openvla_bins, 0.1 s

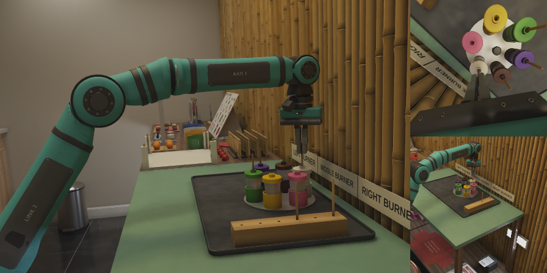R 278 37 1064, 6 99 15, -91 -1 41, 4. Base. Camera 1168, -6 -99 -15

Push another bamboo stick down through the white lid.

128 130 129 128 128 128 1 128 128 128
